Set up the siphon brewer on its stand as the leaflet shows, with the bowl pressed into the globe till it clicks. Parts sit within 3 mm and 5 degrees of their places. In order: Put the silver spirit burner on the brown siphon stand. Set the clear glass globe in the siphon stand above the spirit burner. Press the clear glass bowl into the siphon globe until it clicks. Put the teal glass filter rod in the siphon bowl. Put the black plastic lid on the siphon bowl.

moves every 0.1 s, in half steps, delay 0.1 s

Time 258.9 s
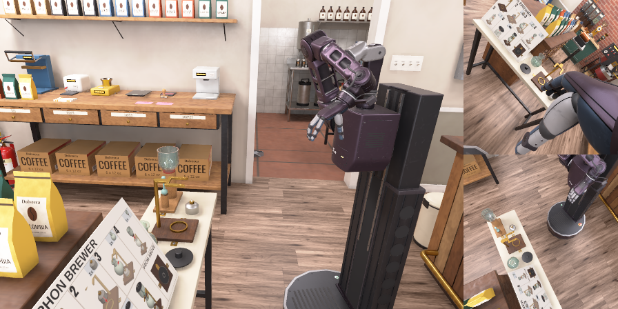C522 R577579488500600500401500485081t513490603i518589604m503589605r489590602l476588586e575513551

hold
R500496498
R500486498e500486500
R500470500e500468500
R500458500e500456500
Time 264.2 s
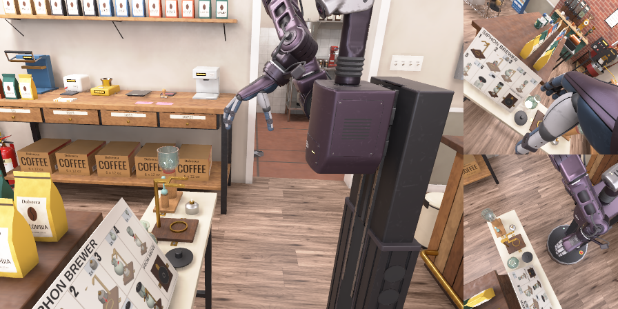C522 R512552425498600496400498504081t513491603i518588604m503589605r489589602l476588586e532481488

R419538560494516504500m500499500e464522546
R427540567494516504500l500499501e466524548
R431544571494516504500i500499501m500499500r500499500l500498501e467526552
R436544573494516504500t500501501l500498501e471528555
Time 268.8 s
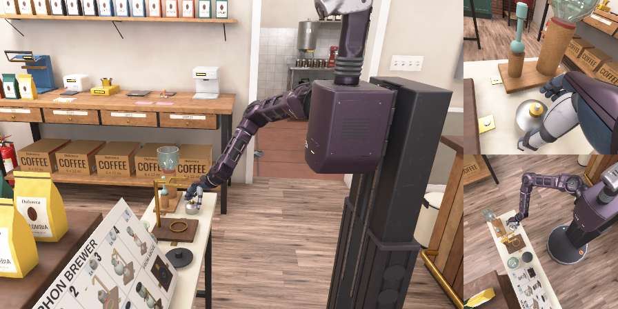C522 R462668534468591474437500578075t512495604i518583605m503583605r490584602l476583588e527579553

hold
hold
Rt500506500i500494500m500495500r500495500l500498501
hold
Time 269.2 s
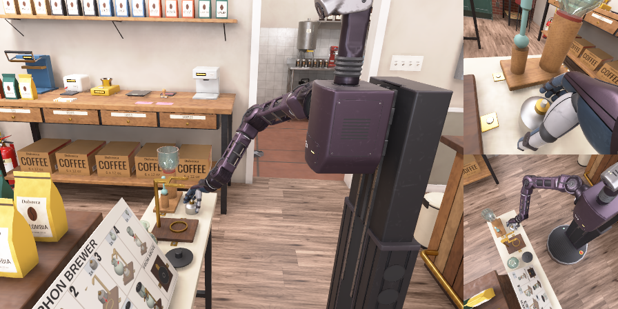C522 R461671533468591474437500578075t512496604i518583605m503583605r490583602l476583588e527581552

Rt500506500i500494500m500495500r500495500
Rt500506500i500494500m500495500r500495500l500498501
Rt500506500i500494500m500495500r500495500l500497501
Rt500506500i500494500m500495500r500495500
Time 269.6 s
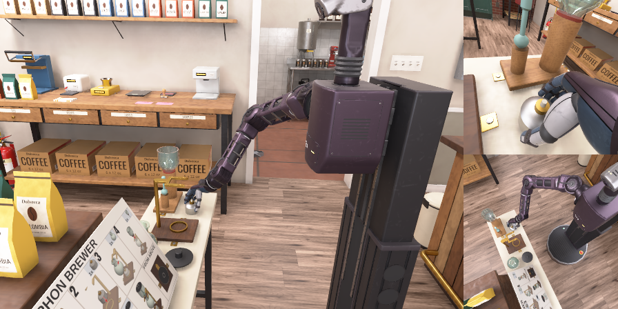C522 R461671533468591474437500578058t512504604i517574605m503576605r490576602l476581590e527581552

Rt500505500i500494500m500495500r500495500l501498501
Rt500501500i500498500m500495500r500495500l501490502
Ri500500501m500495500r500495500l500491501
Rt501509500i500496500m500499500r500495500l500491500
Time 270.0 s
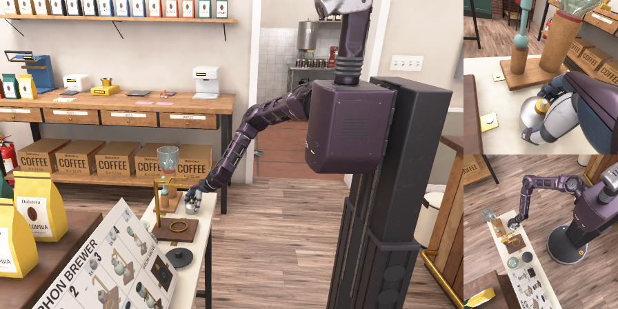C522 R461671533468591474437500578052t512506604i518570605m503571605r490570602l477572592e527581552

Rt501519498i500491499m500498499l500497500
Rt501526496i500487498m500495499
Rm500494499r500497500
R502496498i499486498m500492499l500498500
R502480498
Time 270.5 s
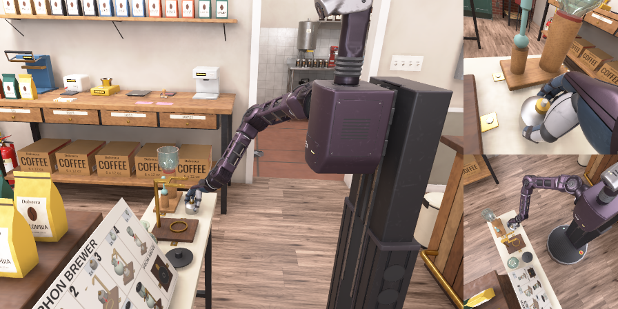C522 R461671533468591474437500578049t513509604i518570605m503571605r490567602l477567592e527581552

R500460494r500496499
R501446476502498500500
R500446452504494502500
R500464422504490504500
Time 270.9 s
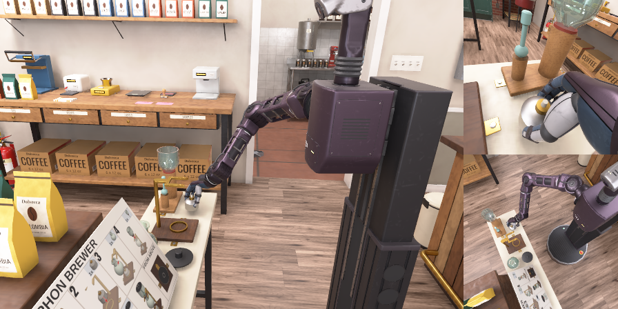C522 R462664531468591475437499578049t513508604i517569605m503571605r489566602l477566592e528577554

R501484398506488506500e469518470
R502496386506488506500e458528456
R497500388506488506500e458532450
R487506405506490506500e462530448
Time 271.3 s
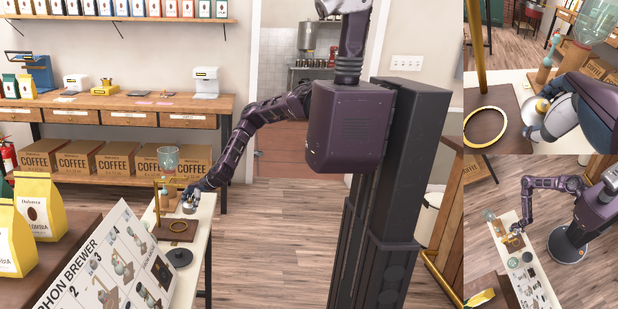C522 R462659512467591476431494572049t513508604i517569605m503571605r489566602l477566592e523579549

R475510433504492504500
R468512464
R467512486
R478508497
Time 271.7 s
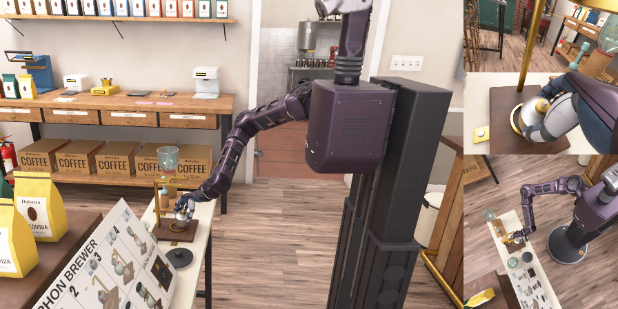C522 R457661498465591477428490568049t513508604i517569605m503571605r489566602l477566592e516585540

hold
R502498500
Rt500524496i500487499
hold
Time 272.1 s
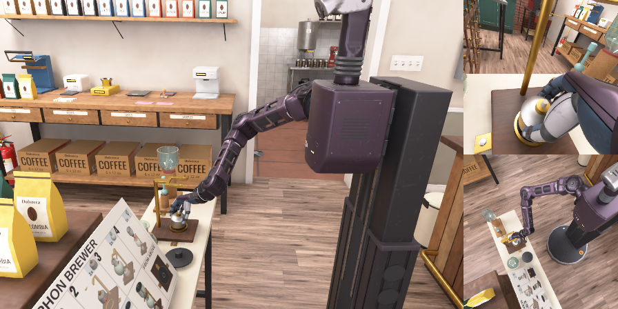C522 R454662498466591476427490568049t513508604i517569605m503571605r489566602l477566592e515586538

hold
hold
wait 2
R502506498502500500500
R502512496
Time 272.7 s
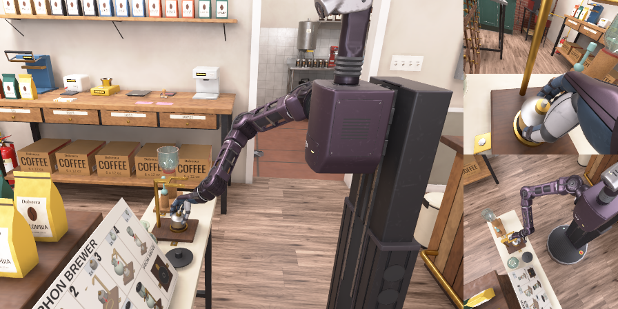C522 R454662498466591476427490568049t512508604i518569605m503571605r489566602l477566592e515585538

R504512496
R502506496
R502504498498500498500
R502504498496500496500
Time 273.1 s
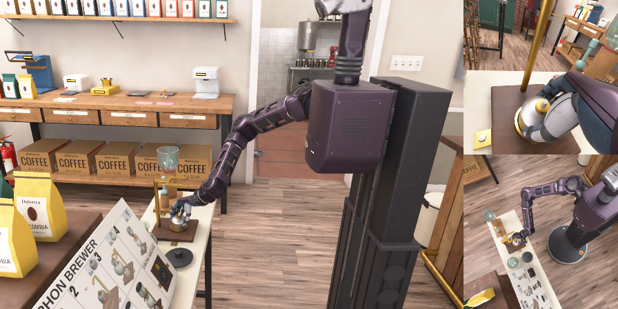C522 R454665497466591477427490568049t512508604i518569605m503571605r489566602l477566592e515587537

R500506500492500492500
R498506502490500490500
R498504502492500492500
hold
